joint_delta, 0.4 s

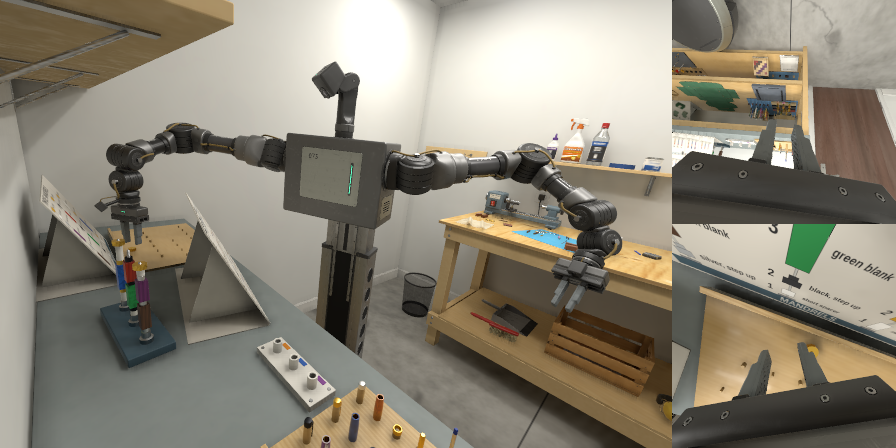R joints 113 76 -130 91 -72 7 -88, 413 -604 929, 1 3 -100, 21 -98 -2, 38. L joints 71 131 -109 88 -35 51 27, 94 701 975, 59 -32 -74, 54 84 7, 22. Torso joints 769. Base. Camera 1010 447 1341, -87 -40 -28, -44 89 9

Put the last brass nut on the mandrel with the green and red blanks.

R460524511431514493374500 L501499499498500500500500 B500500500
